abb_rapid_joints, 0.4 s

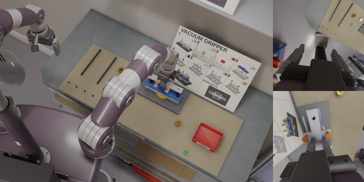R joints 22 57 18 68 0 36 82, 511 -375 134, 0 0 -100, -97 25 0, 28. L joints -8 1 27 103 0 49 7, 397 141 370, 0 0 -100, 0 -100 0, 94. Torso joints 921. Base. Camera -349 -407 1627, 46 9 -88, 25 -97 3
T_ROB_R: MoveAbsJ [22.3,57.1,18.4,67.9,-0.2,36.4,82.4], vmax, fine, tool0;
T_ROB_R: g_MoveTo 27.6;
T_ROB_L: MoveAbsJ [-7.7,1.1,27.3,102.7,0.3,48.6,7.5], vmax, fine, tool0;
T_ROB_L: g_MoveTo 94.0;
Set_torso [920.7];
Set_base [0.0,0.0,0.0];

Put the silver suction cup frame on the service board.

T_ROB_R: MoveAbsJ [14.5,42.6,26.8,85.2,-0.2,25.6,90.2], vmax, fine, tool0;
T_ROB_R: g_MoveTo 22.0;
